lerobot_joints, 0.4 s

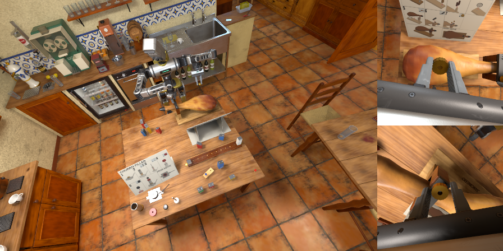R joints 94 19 -83 101 -84 98 -150, 393 -21 271, 0 0 -100, -79 61 0, 38. L joints 112 65 -79 119 -88 92 48, 430 248 412, 50 -7 -87, -13 -99 0, 27. Torso joints 484. Base. Camera 1491 -58 1421, -55 6 -83, 31 94 -14
{"right_j1.pos": 94.0, "right_j2.pos": 19.1, "right_j3.pos": -82.9, "right_j4.pos": 101.0, "right_j5.pos": -84.5, "right_j6.pos": 97.5, "right_j7.pos": -149.9, "right_grip.pos": 35, "left_j1.pos": 112.4, "left_j2.pos": 64.9, "left_j3.pos": -78.6, "left_j4.pos": 119.4, "left_j5.pos": -88.0, "left_j6.pos": 92.4, "left_j7.pos": 47.8, "left_grip.pos": 25, "t1.pos": 484.3, "forward.pos": 0.0, "left.pos": 0.0, "turn_left.pos": 0.0}

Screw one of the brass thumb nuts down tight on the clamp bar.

{"right_j1.pos": 94.0, "right_j2.pos": 19.1, "right_j3.pos": -82.9, "right_j4.pos": 101.0, "right_j5.pos": -84.5, "right_j6.pos": 97.5, "right_j7.pos": -149.9, "right_grip.pos": 4, "left_j1.pos": 112.5, "left_j2.pos": 64.9, "left_j3.pos": -78.6, "left_j4.pos": 119.4, "left_j5.pos": -88.0, "left_j6.pos": 92.4, "left_j7.pos": 47.8, "left_grip.pos": 0, "t1.pos": 484.3, "forward.pos": -0.1, "left.pos": 0.0, "turn_left.pos": 0.0}
